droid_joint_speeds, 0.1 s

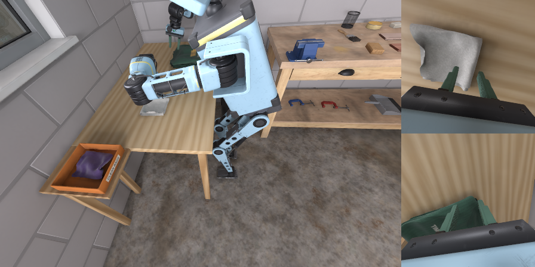R joints 141 76 -108 134 -94 82 -33, 408 -327 991, 25 1 -97, 97 1 25, 44. L joints 106 13 -93 92 -102 88 80, 476 14 853, 3 6 -100, 0 -100 -6, 44. Torso joints 415. Base. Camera 49 820 1481, 14 -62 -77, -99 -12 -8

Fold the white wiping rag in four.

[0.00, -0.01, 0.00, 0.00, 0.00, 0.00, 0.01, 0.59, -0.14, -0.03, -0.09, -0.11, -0.13, -0.13, -0.04, 0.58, 0.000, 0.000, 0.000, 0.00]
